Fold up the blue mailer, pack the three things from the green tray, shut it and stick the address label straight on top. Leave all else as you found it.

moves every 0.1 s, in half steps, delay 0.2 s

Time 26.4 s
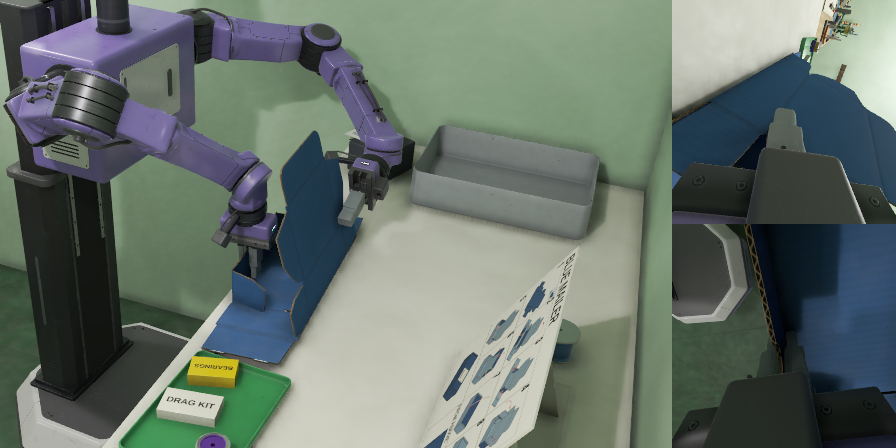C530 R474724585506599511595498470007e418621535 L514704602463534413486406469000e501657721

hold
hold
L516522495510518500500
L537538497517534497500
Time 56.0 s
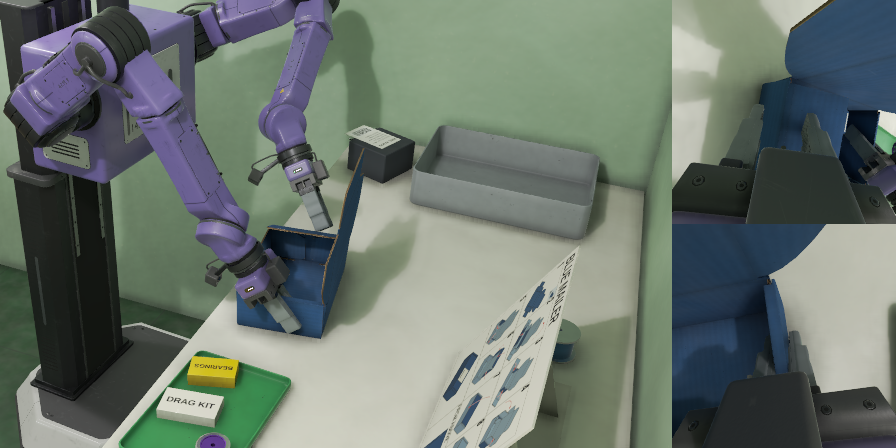C530 R496721542559580488480500402013e423604552 L507706598542576450484452414044e497620696

hold
hold
hold
hold
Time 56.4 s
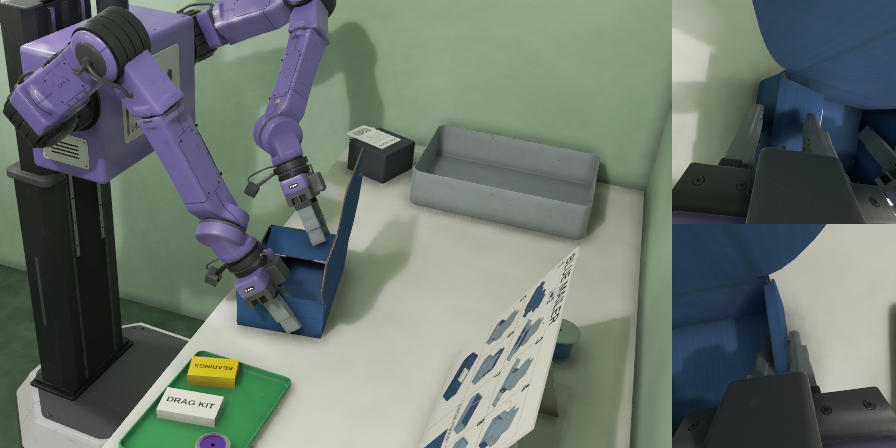C530 R496721542559580489481500402013e423604552 L507710595543580459482462409045e495619685

hold
L503518500518496489500
L503532500537494477500
L504544505551494471500
L502546511555496469500e454510391
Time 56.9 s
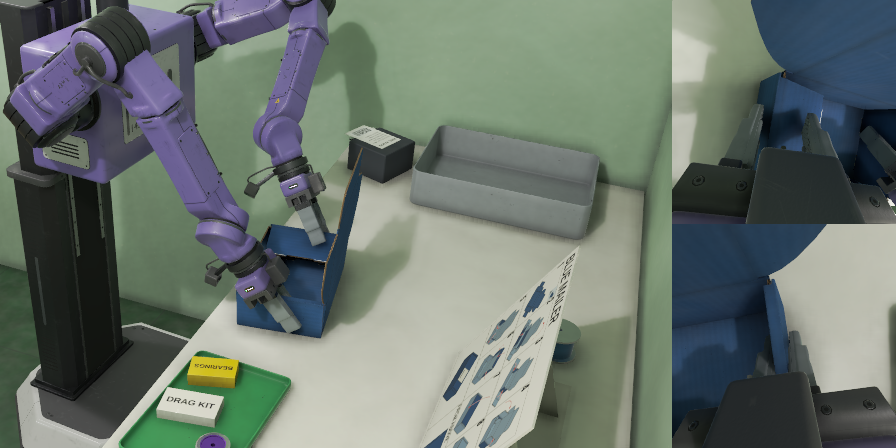C530 R496721542559580488481500402013e423604552 L507711595546581462482467407045e493618680

L503542520551498475500
L505536524545500483500
L504524518530500490500
L504514511
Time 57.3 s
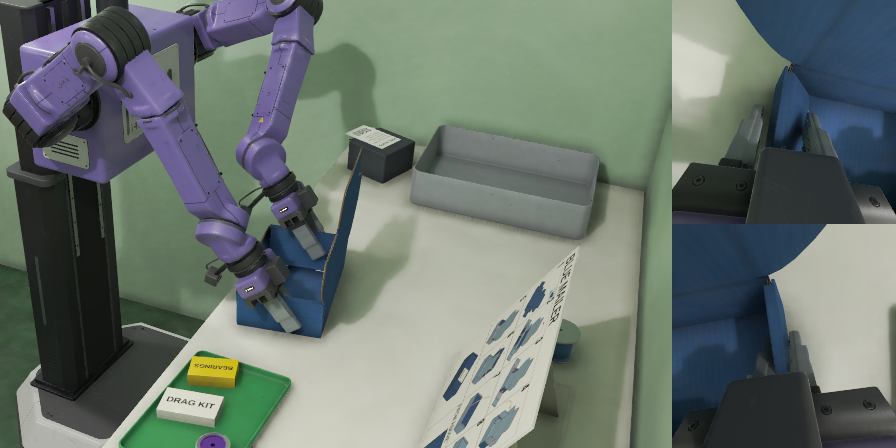C530 R496721542559580489481500402013e423604552 L507718597559579486481496402045e486620666

hold
hold
hold
L504512505503498502460
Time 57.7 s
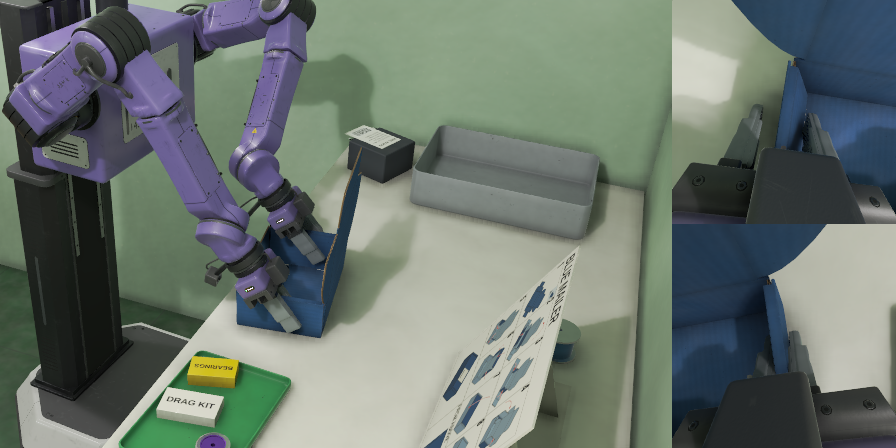C530 R496721542559580489481500402013e423604552 L507719598562578492481505402045e485620663

L504510505505498504460
L509510512506498502470
hold
hold
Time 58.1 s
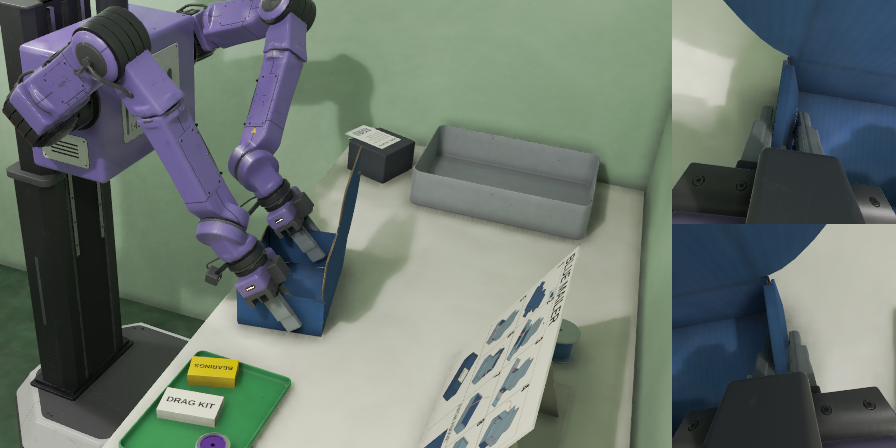C530 R496721543559580489482500402013e423604551 L507719598562578490481503402014e485620664

hold
L506516502507498500497
L506522502
L504526501
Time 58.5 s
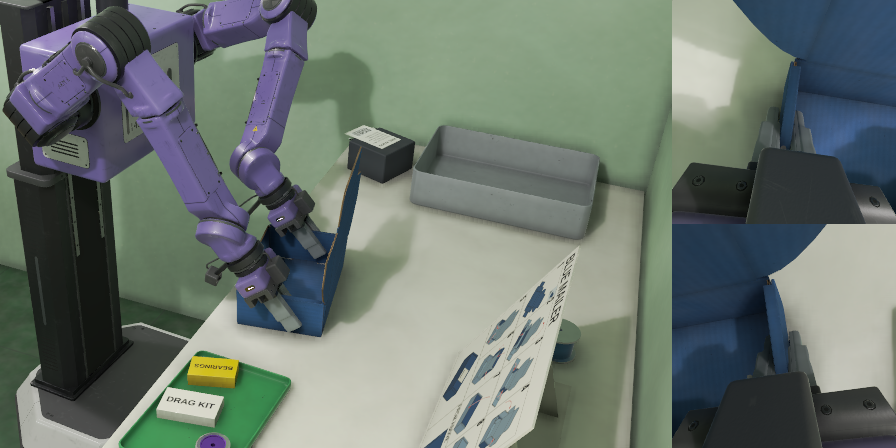C530 R496721543559580489482500402013e423604552 L507719598562578491481504402013e485620664

L504530501504498501508
L504532498499500502500
L502526497493500502508
L504526495489500502500
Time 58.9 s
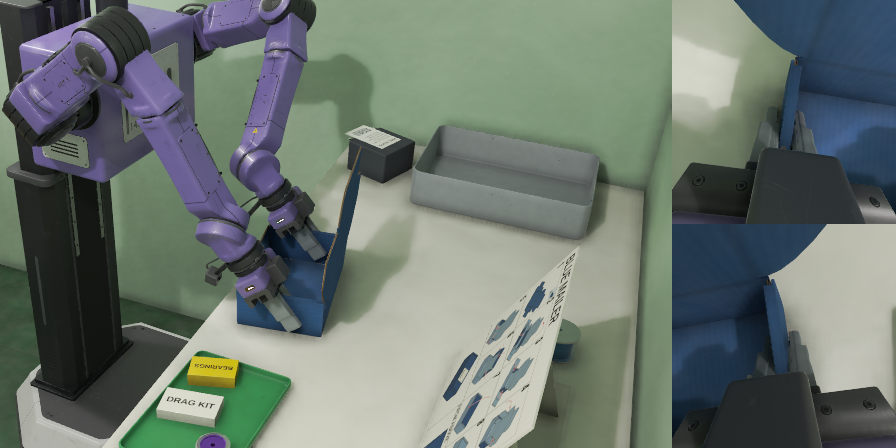C530 R496721543559580489482500402013e424604551 L507720598561579492481505402016e485621663

L505522494486500502500
L505520494488500499500
hold
hold
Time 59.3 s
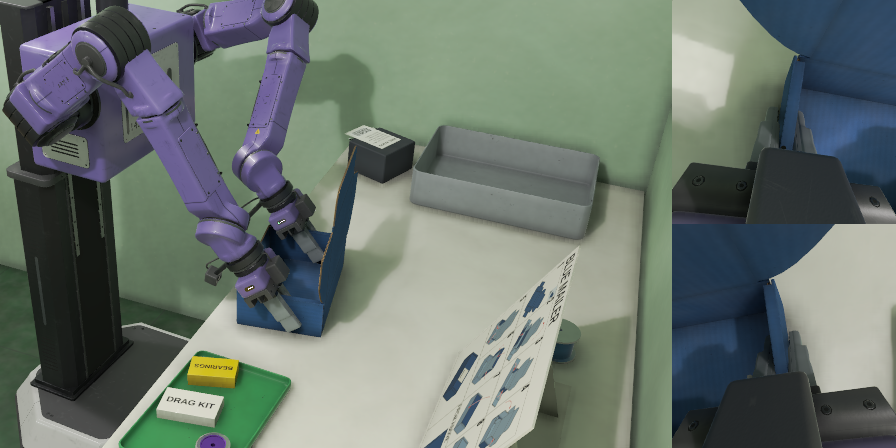C530 R496721543559580489481500402013e424604552 L507721598559580488482499402015e486621665

hold
hold
R502504497500500500500 L502504497500500500500
hold
L504504495500500500500
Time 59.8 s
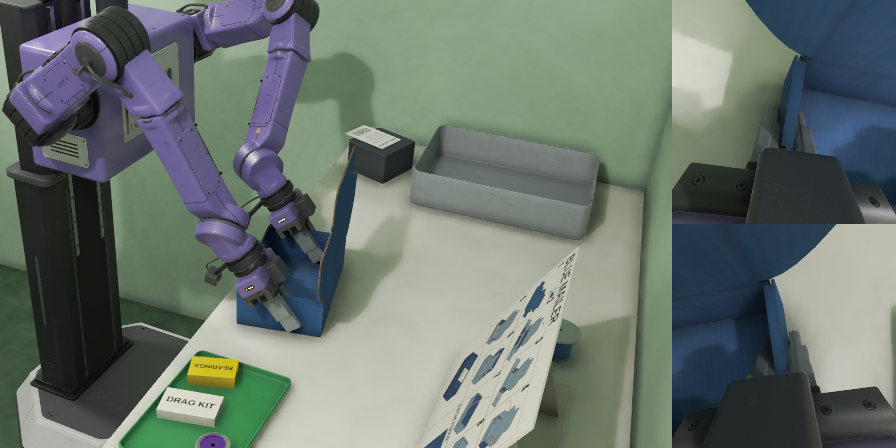C530 R496721543559580489481500402013e423604552 L507721598558580487482497402015e487621665

hold
hold
R501502498500500500500 L501502498500500500500
hold
hold
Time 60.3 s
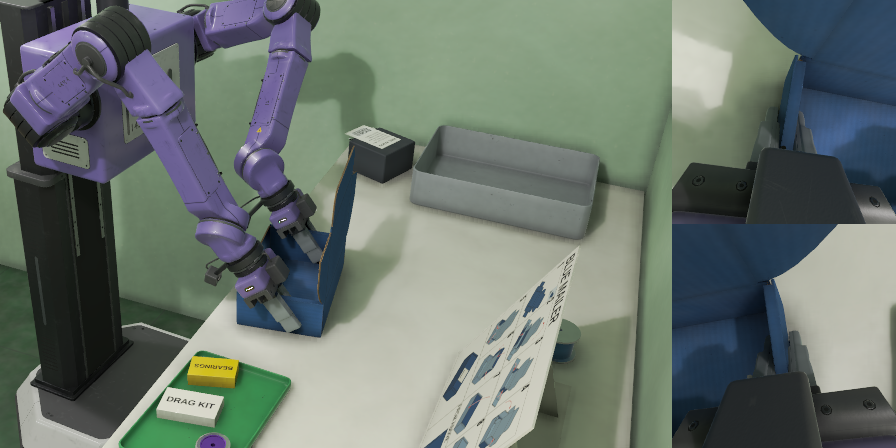C530 R496721543559580489481500402013e423604552 L507721598557581488482498402015e487620666

L501502498500500500508
R500502500500500500540 L501502498498500499530
R500502500500500500540
R500502500500500500535
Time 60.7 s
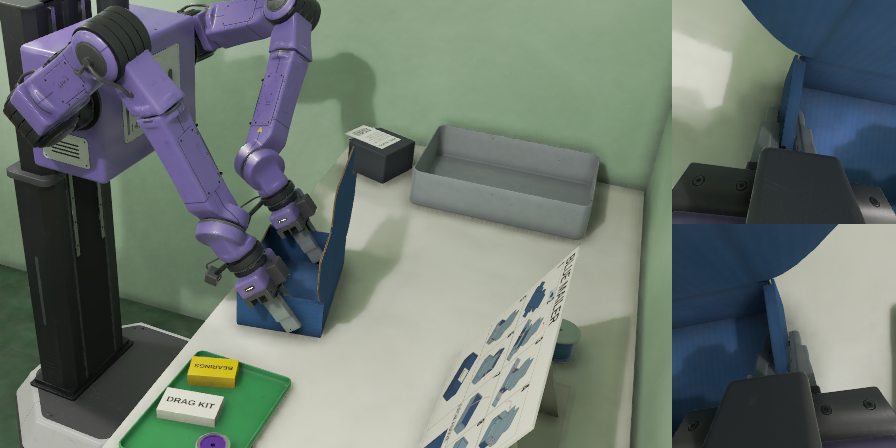C530 R496721543559580489481500402027e423603552 L507721598557581488482498402026e487620666

hold
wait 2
R502500501 L502498501500500497500
R497468500499500494500 L500472500496500492500
R493430500 L496438502
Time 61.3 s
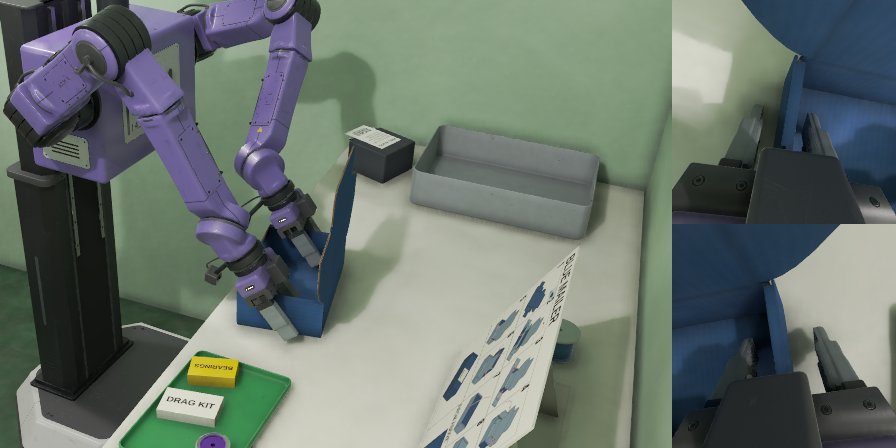C530 R496721543558580489481500402062e423603552 L507721598557581488482498402045e487620666

R482394497 L490402507e484438535
R467380488500500503500 L485382521e486428556
R440400453500500513500 L491394556e492430581
R413432413504498525500 L502418591501504498500e499434606
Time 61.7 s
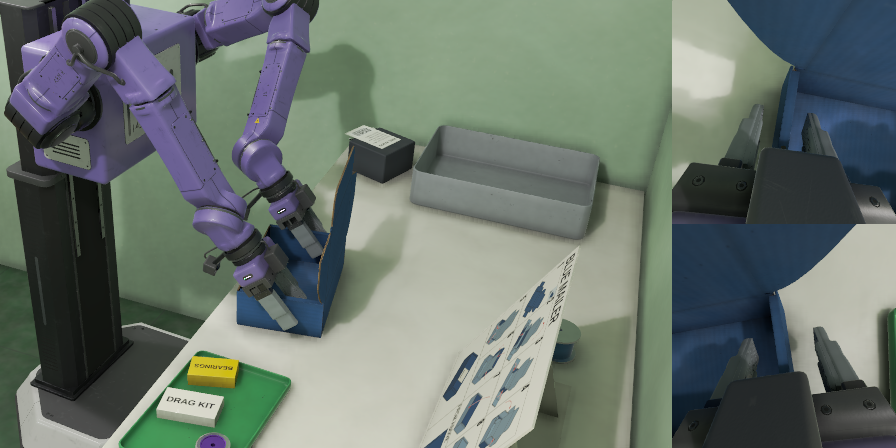C530 R494710542560579489481500402062e414594555 L506711598560579486482497402045e484612670

R393470376506500532500 L513444610509520504500e516456636
R386496356507500538500 L523458609519542511500
R389522343507500540500 L529470589529560519500
R399540338506500542500 L533478567533572522500
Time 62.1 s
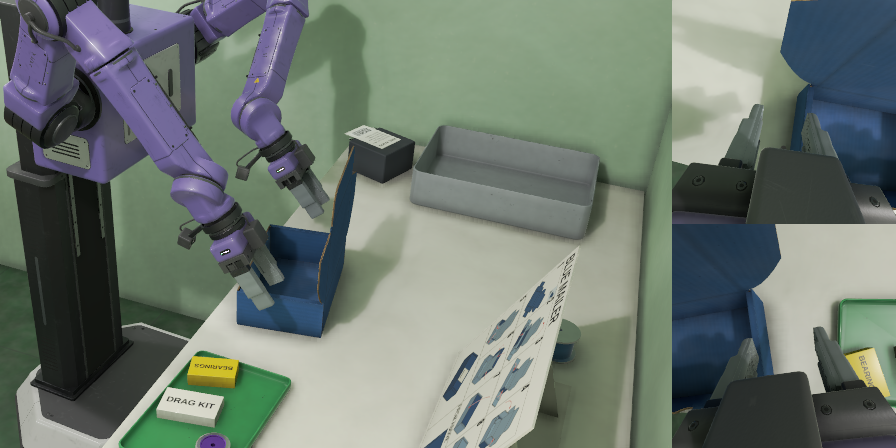C530 R481699529550586491482500402062e399590552 L506697612558580484476498403045e486603690

R408554332506500542500 L532484544535578523500e531544610
R415560333506500539500 L533486529537580525500e529552581
R437548374503500530500 L532486521538582523500e527552555
R460530426 L530488520538582523500e525548531
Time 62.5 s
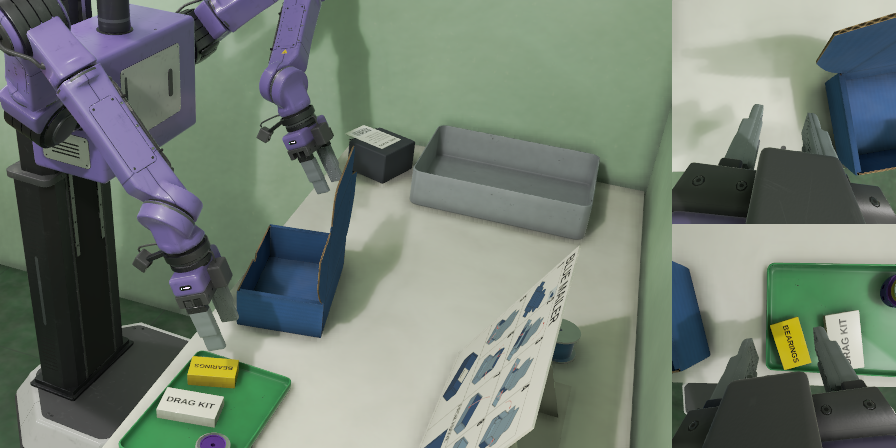C530 R465705504530595495482500402062e397598541 L511693622541589480441510420045e491609710

L529486519537584525500e523542509
L530486520537582525500e522538494
R500500497 L530486517535582523500
L529488514535580523500
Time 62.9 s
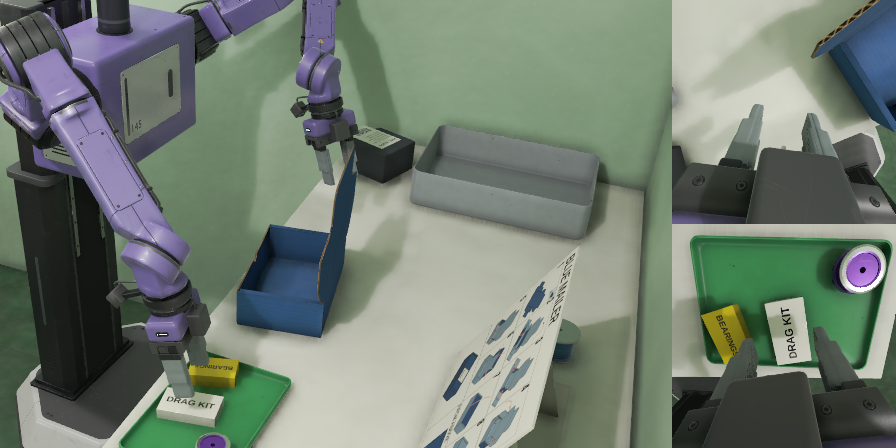C530 R458709491521598496482500402062e399602538 L516691625521597486410513457045e495616713

L520492510525560516500
hold
L503498502505514504500
hold
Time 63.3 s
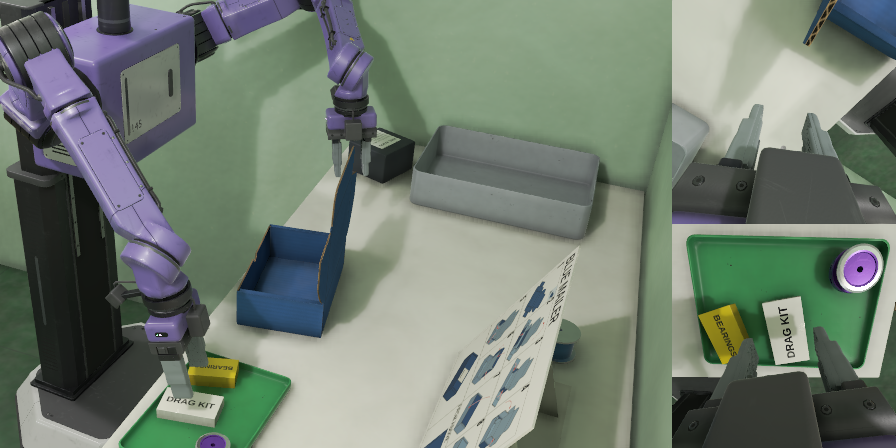C530 R458710491520598496482499402062e399603538 L521690627506600498400506498045e497619709

hold
L500500500
R498514499
R497544498
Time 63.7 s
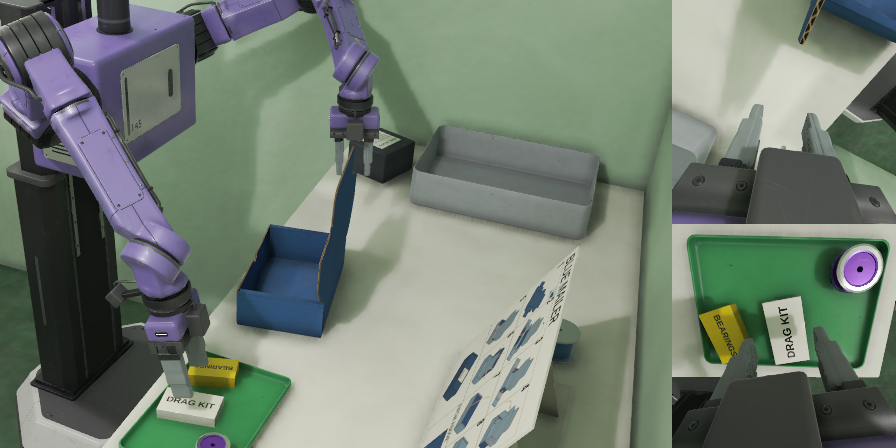C530 R458709491520598496482499402062e399603538 L521689628505600499400505502045e497619708

R497568498502502501500
R497578498
R500564497
R498540499
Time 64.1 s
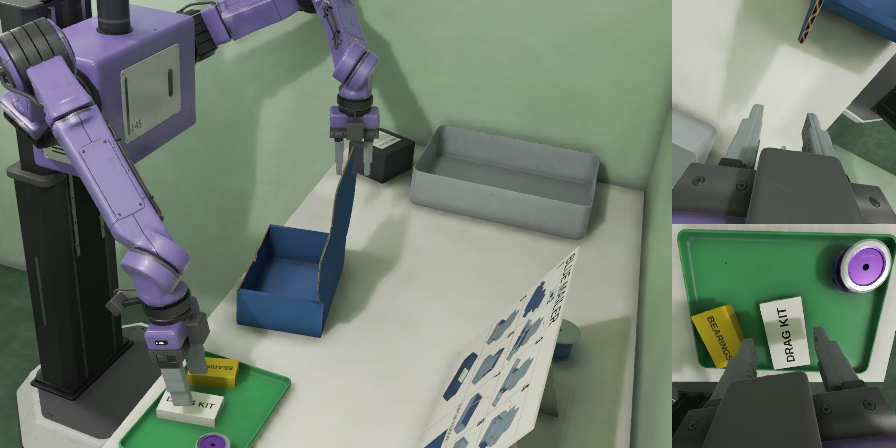C530 R458715491520598496482500402062e401605536 L521689628505600499400505501045e497619708

hold
hold
R500500500
hold
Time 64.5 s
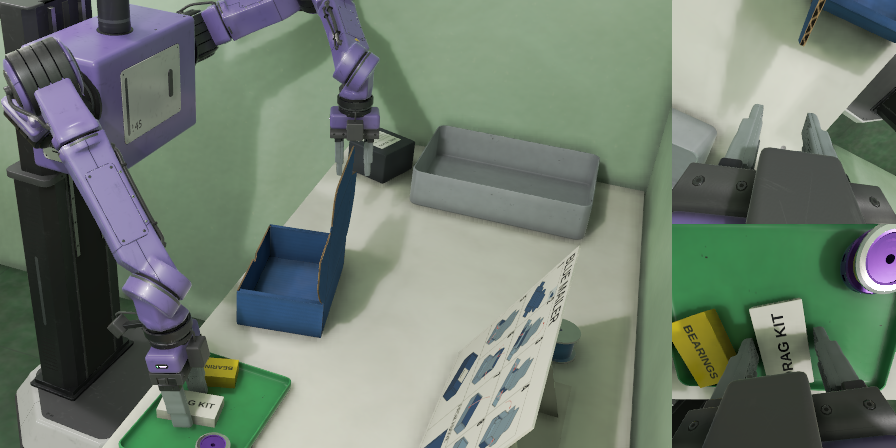C530 R458723490520598496481500402062e403610533 L521689628505600499400505501045e497619708

R500500500500500500483
hold
hold
hold
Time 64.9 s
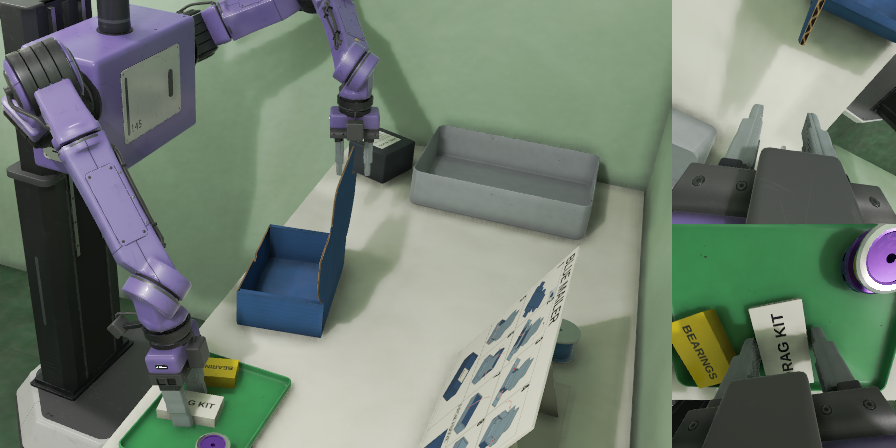C530 R458723490520598496481500402049e403610533 L521689628505600499400505501045e497619708

R500494500
R502460501
R504420505
R515392531
R530388564
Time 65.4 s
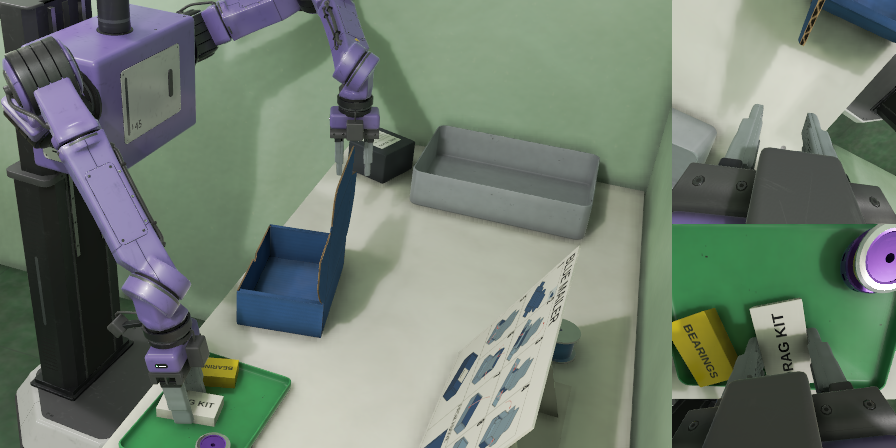C530 R458722490520598496481500402048e403609533 L521689628505600499400505501045e497619708

R549408606500500500500
R566432639
R574454662
R577470674
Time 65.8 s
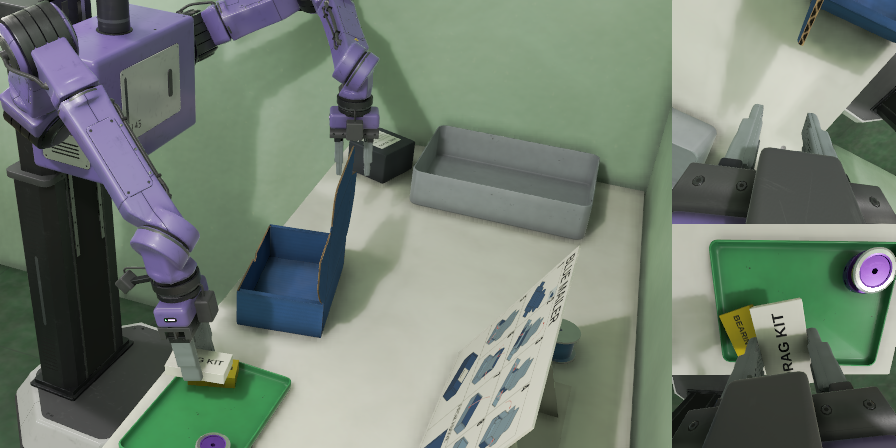C530 R462705498520598496481500402048e401598542 L521689628505600499400505501045e497619708

R578482680
R577494682
R577502682
R576508683
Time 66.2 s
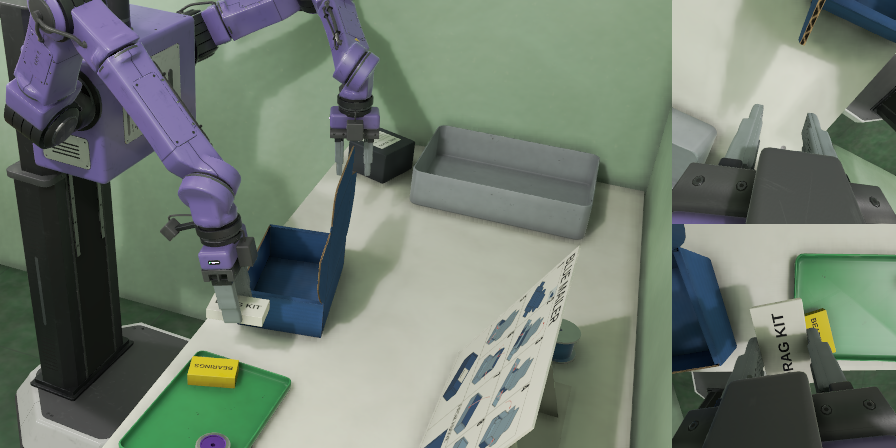C530 R476698528520598495481499402048e411589563 L521689628505600499400505501045e497619708

R578508684
R578510684
R578510684
R574510679e545526593
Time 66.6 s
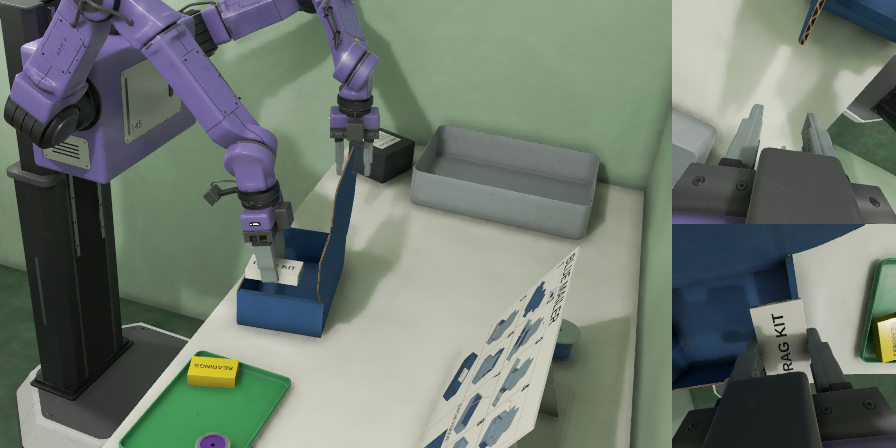C530 R489699557520598495481499402048e420588580 L521689628505600499400505501045e497619708

R554506635e532522561
R533504579
hold
hold
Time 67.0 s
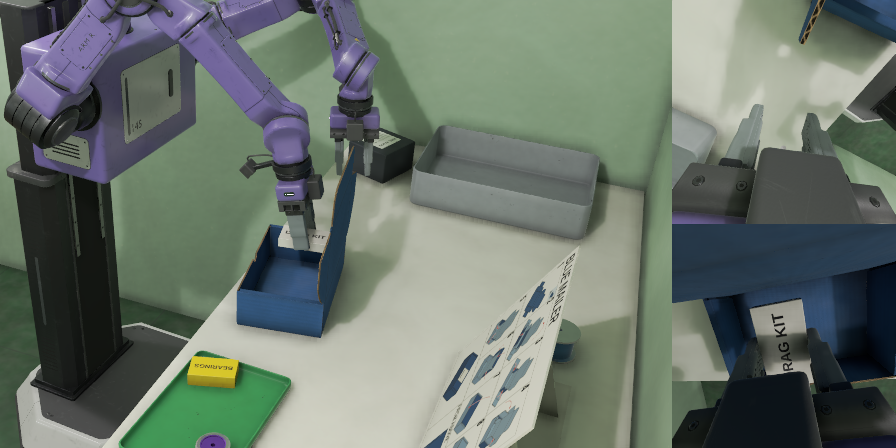C530 R499700581520598495481499402048e425591591 L521689628505600499400505501045e497619708

hold
hold
hold
R498540499e519516484
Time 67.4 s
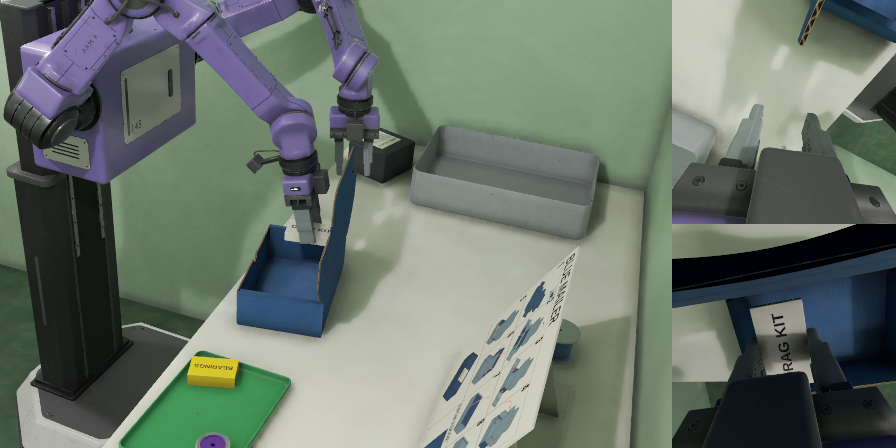C530 R501701584520598496481500402048e426592592 L521689628505600499400505501045e497619708

R497580498e540534483
R496610499e555550486
R500612500e558554496
R499590502e547548500
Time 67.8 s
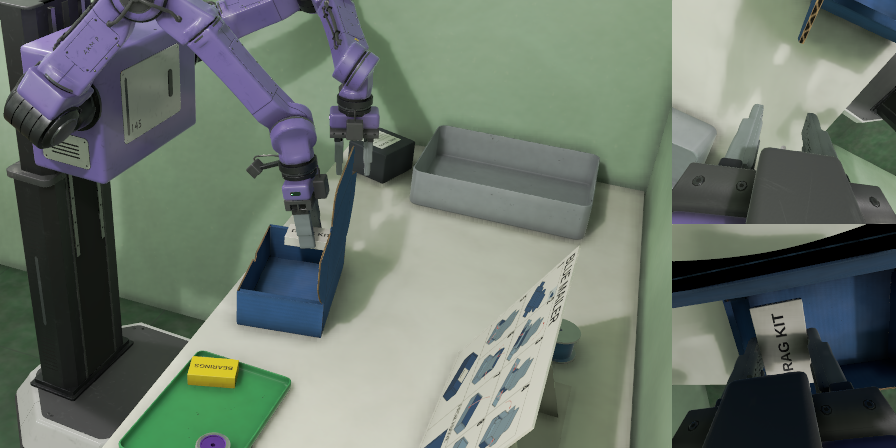C530 R501708584520598496481500402048e431596590 L521689628505600499400505501045e497619708

R499566502e533536502
R497536500e519522501
Re507510500
R500504500
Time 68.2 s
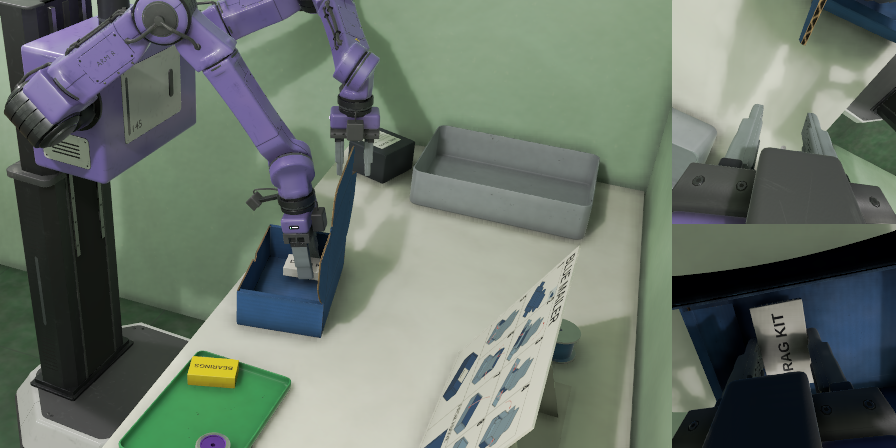C530 R501722585520598496481500402048e438603590 L521689628505600499400505501045e497619708

hold
hold
R500500500500500500514
hold
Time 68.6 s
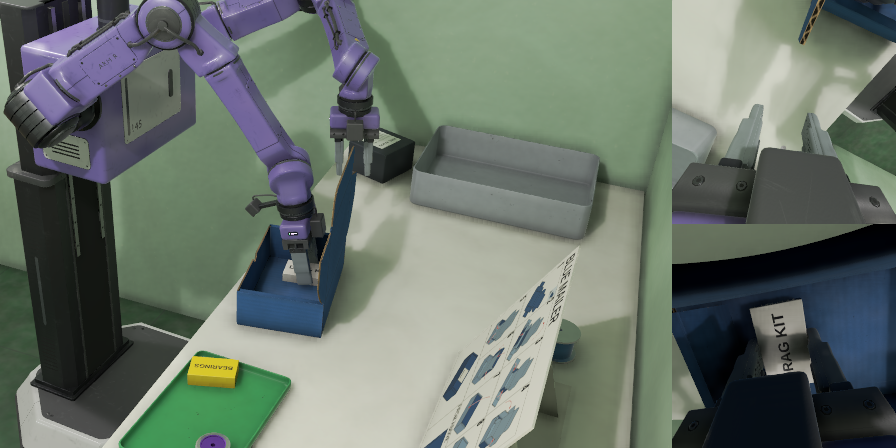C530 R501723585520598496481500402048e438603590 L521689628505600499400505501045e497619708

hold
hold
R500496500
R500472500
R500442500
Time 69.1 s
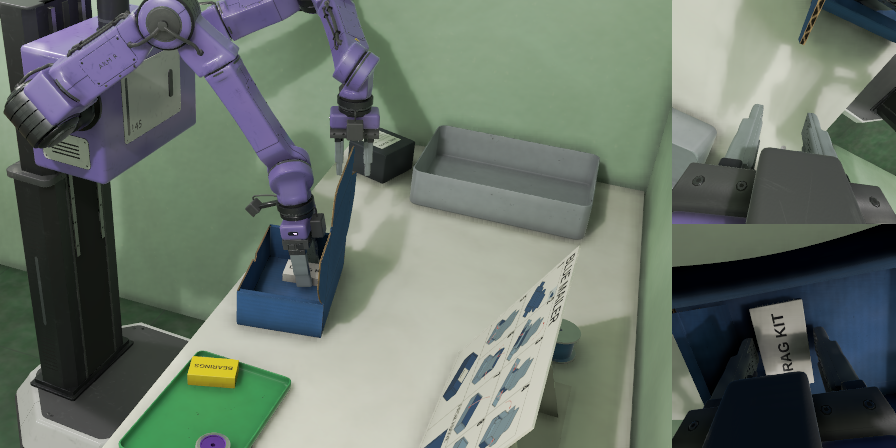C530 R501723584520598496481500402062e438603590 L521689628505600499400505501045e497619708

R500404500
R496384495
R482386464
R466406428500496500500
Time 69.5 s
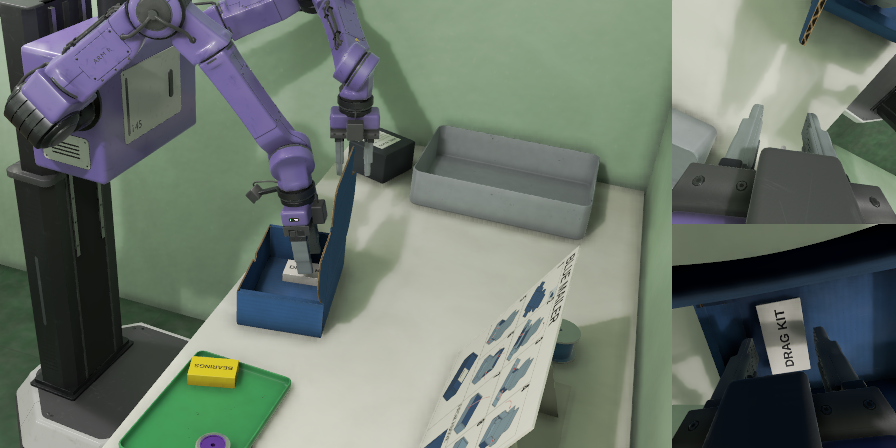C530 R501714584520598496481500402062e434599590 L521689628505600499400505501045e497619708

R447440384500494500500
R434470354500492500500
R424488337500492500500
R421496332499492502500
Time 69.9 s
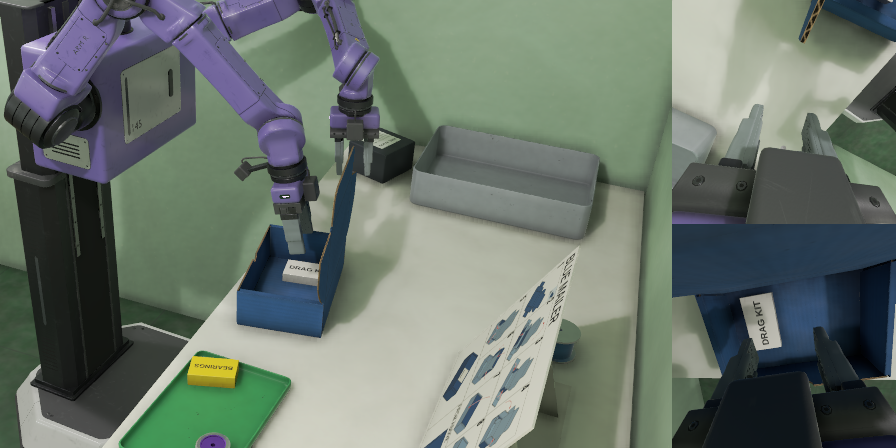C530 R494699569521598496484500401062e420589580 L521689628505600499400505501045e497619708

R419498330499492502500
R419500330499492502500
R420508329499492502500
R421520332500492500500
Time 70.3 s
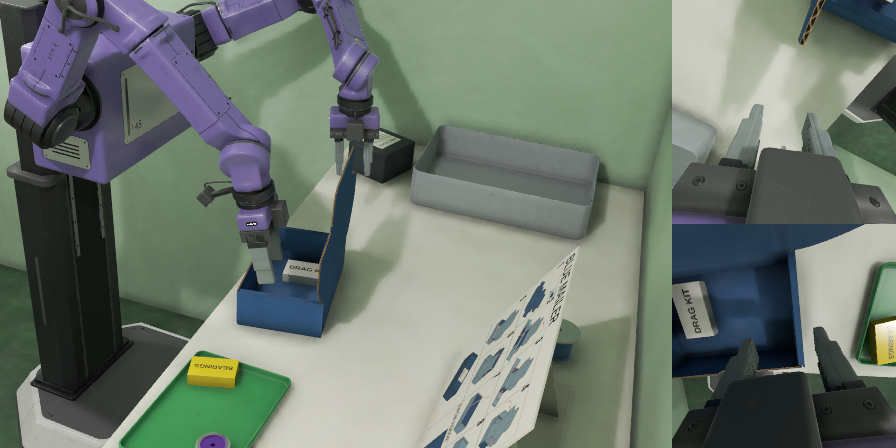C530 R481698542521598498489500401062e409588562 L521689628505600499400505501045e497619708

R419548340499492502500
R424570357499492502500
R444564401
R469540445
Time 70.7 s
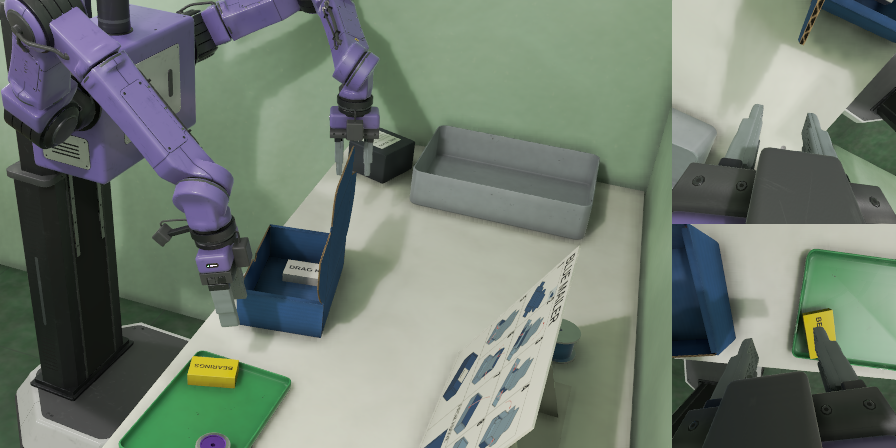C530 R468703517521598499494501400062e400595546 L521689628505600499400505501045e497619708

hold
hold
hold
hold
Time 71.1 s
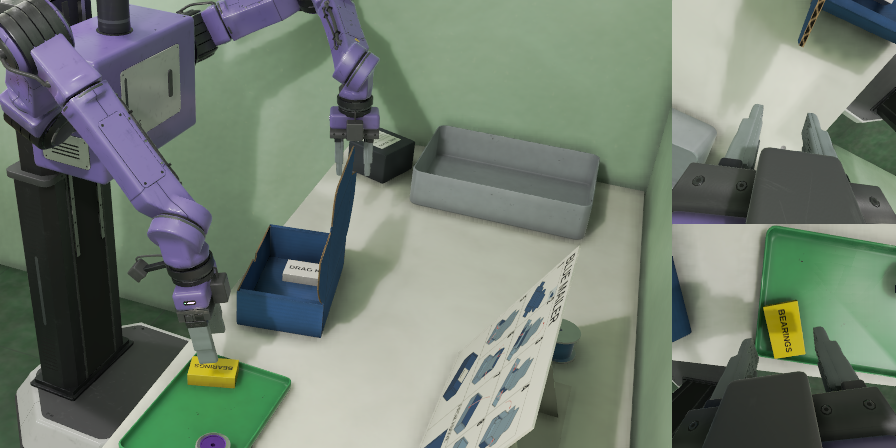C530 R464709510520598499495500400062e398598542 L521689628505600499400505501045e497619708

R490528500
R480554500
R478572503
R484568501
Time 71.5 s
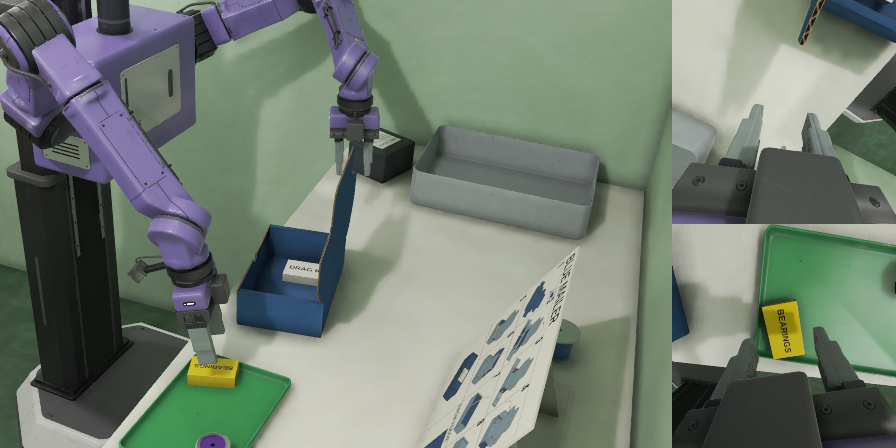C530 R463710510520598499495500400062e399598542 L521689628505600499400505501045e497619708

R492548501
hold
hold
hold
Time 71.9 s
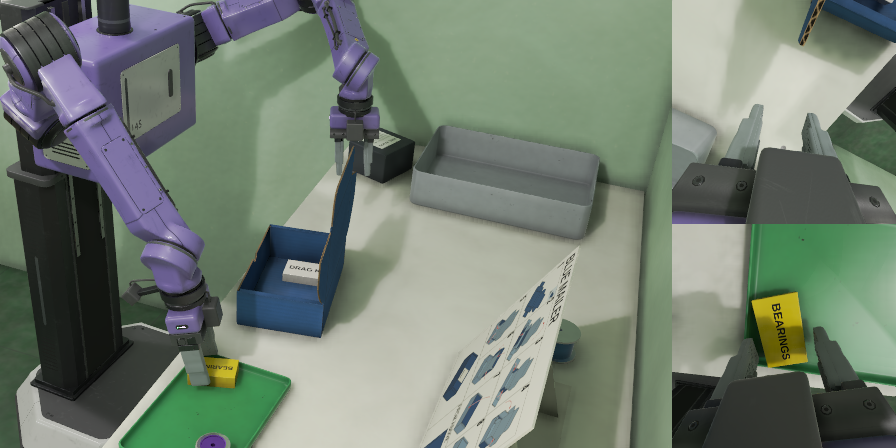C530 R461721510520598499495500400062e402603538 L521689628505600499400505501045e497619708

hold
hold
R500500500500500500479
R500500500
hold
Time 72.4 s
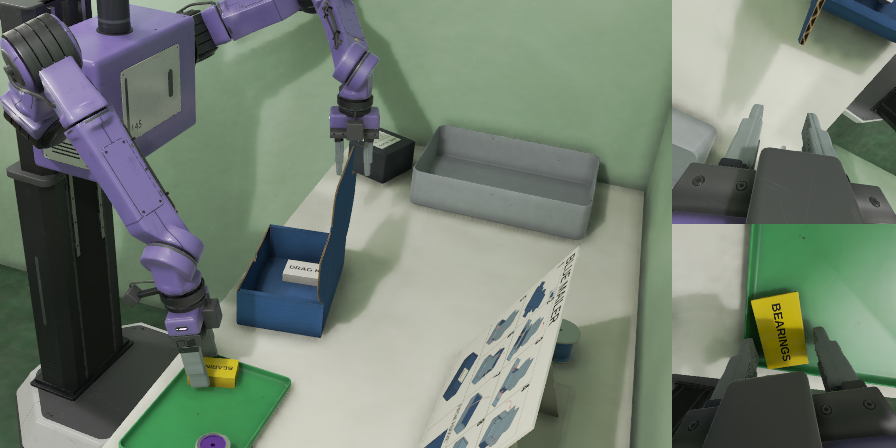C530 R461721510520598499495500400057e402603538 L521689628505600499400505501045e497619708

hold
R500480500
R500446500500500500497
R507412508
R517392520500502500500
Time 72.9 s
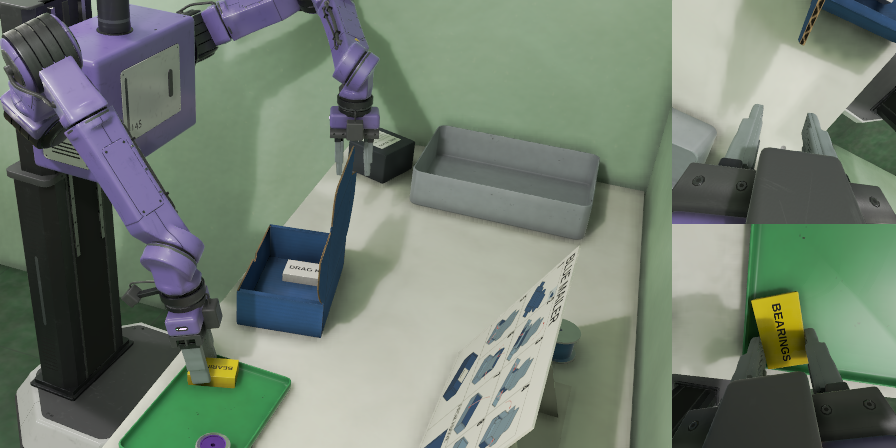C530 R461720510520598499495500400044e401602539 L521689628505600499400505501045e497619708

R537396545500504500500
R561416575500508500500
R579446606500510500500
R586472626500510500500
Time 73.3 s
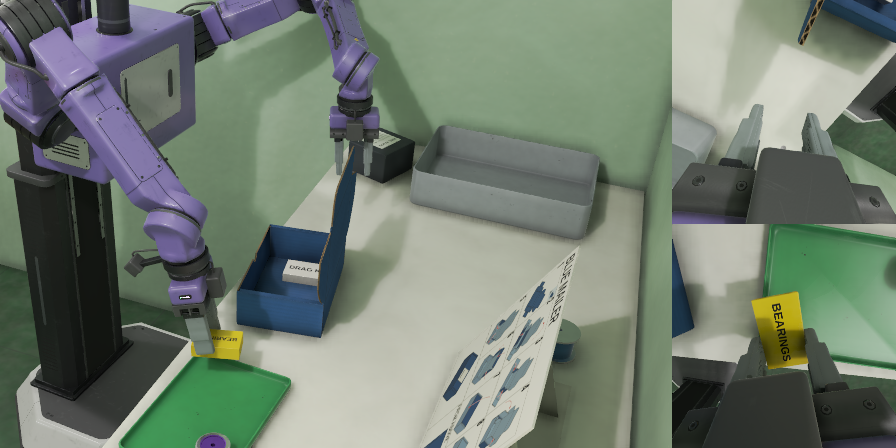C530 R463705513521598498494500400044e397595544 L521689628505600499400505501045e497619708

R585492637500510500500
R583502643500510500500
R582508645501510498500
R582510645501510498500
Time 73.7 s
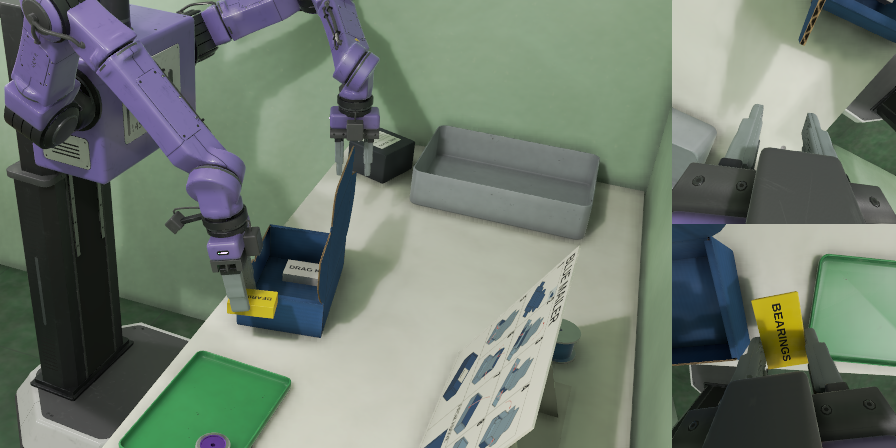C530 R478699534520598497487499401044e410589561 L521689628505600499400505501045e497619708

R568510623503510500500
R543508579
R520504537
R506500509501500498500
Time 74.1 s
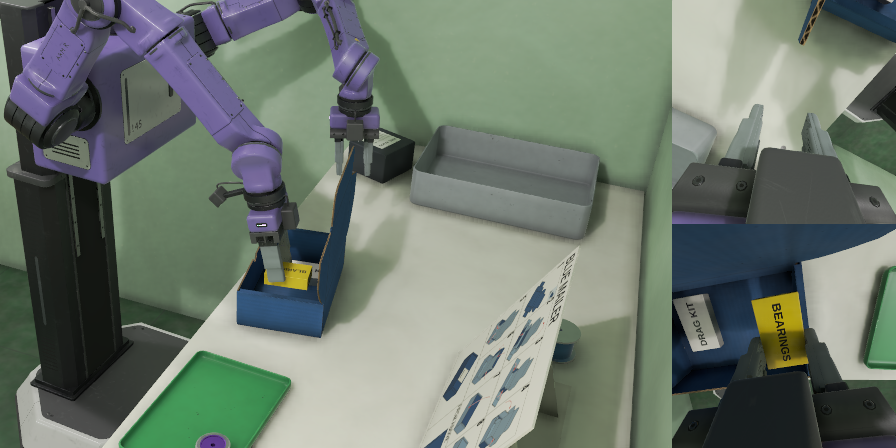C530 R491700555520598496482499402044e420590574 L521689628505600499400505501045e497619708

hold
hold
hold
hold
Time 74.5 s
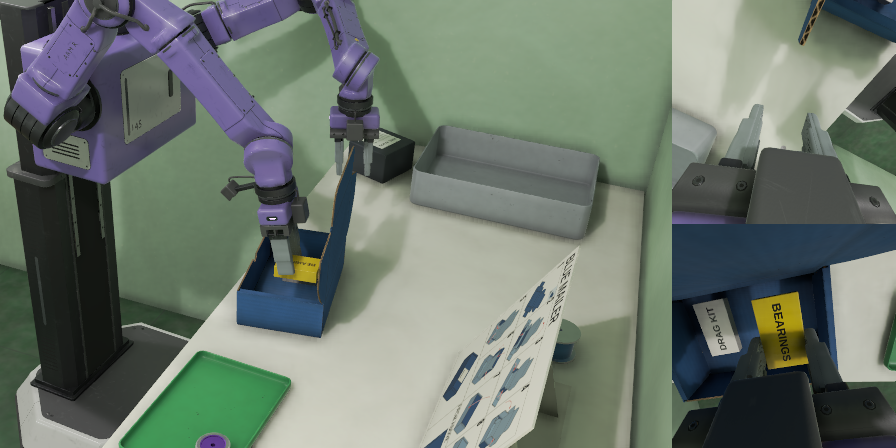C530 R492701558520598496481500402044e421590574 L521689628505600499400505501045e497619708

R498538499
R500574497
R498604499
R501604498
